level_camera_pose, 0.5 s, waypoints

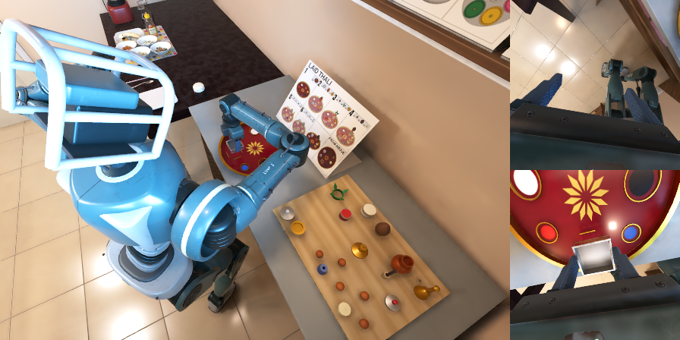R -96 770 666, 0 100 -1, 44 -1 -90, 58. L -464 611 668, 0 100 0, 85 0 -53, 110. Base. Camera 848, -1 82 57, 100 1 0
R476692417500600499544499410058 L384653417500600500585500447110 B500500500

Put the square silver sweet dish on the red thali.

R475696418500600500544500410048
